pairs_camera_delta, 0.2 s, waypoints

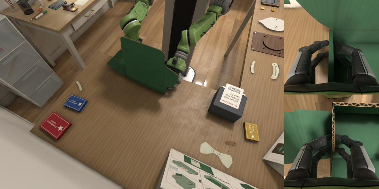R -44 -163 854, 3 56 83, 88 38 -29, 3, tips 19 -6 143, 18 13 145, -18 9 145, -18 -9 145. L 126 -43 754, -39 90 20, -84 -44 32, 9, tips 18 11 145, 18 -14 144, -18 -14 145, -18 10 142. Base. Camera 1463, -6 -52 -85

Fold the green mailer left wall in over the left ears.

R: position x=+0 y=+0 z=+1 rotation rx=+0.1 ry=+0.1 rz=+0.0 grip=+13 thumb thumb_x=+0 thumb_y=-11 thumb_z=+2 index index_x=+0 index_y=+9 index_z=+1 middle middle_x=+0 middle_y=+10 middle_z=+1 ring ring_x=+0 ring_y=-11 ring_z=+1 | L: position x=+5 y=+6 z=+10 rotation rx=-2.7 ry=-1.6 rz=-0.5 grip=+1 thumb thumb_x=+0 thumb_y=+0 thumb_z=+0 index index_x=+0 index_y=-1 index_z=-1 middle middle_x=+0 middle_y=+0 middle_z=-1 ring ring_x=+0 ring_y=+1 ring_z=+0 | base forward=+0 left=+0 turn_left=+0.0
